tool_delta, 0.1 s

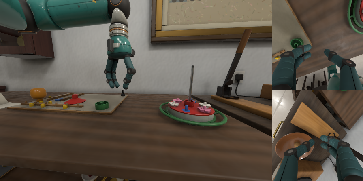R 520 -14 294, -13 92 38, -53 -39 75, 15, tips 0 -17 145, 12 16 147, -12 16 147. L -57 31 314, -1 100 -2, 81 0 -59, 34, tips 0 26 146, 12 -25 147, -12 -25 147. Base. Head 31 10. Camera 145, 0 17 99, 100 0 0

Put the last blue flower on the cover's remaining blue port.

R500500500500500500499t500500500i500500500m500500500 L488443502500500469499i500501500m500500500 B500500500 E499500
